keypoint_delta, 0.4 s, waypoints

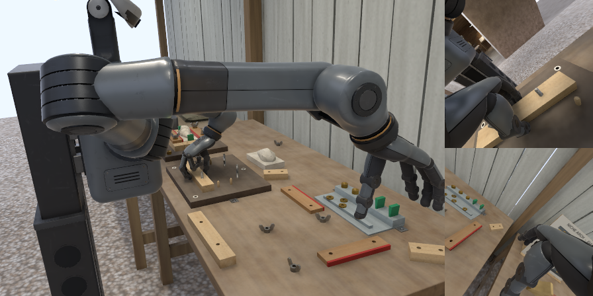R 257 302 563, 0 100 0, 94 0 35, 96, tips 17 -13 122, 29 106 123, 6 107 125, -18 107 121. L -118 501 1217, 0 100 0, 94 0 35, 40, tips 17 -16 124, 26 -73 125, 6 -73 124, -13 -42 57. Base. Camera 542, -2 32 95, 100 6 0

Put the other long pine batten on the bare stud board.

R500500500 L501467488528501510474501490t500513500i501484500m500484500r500502509
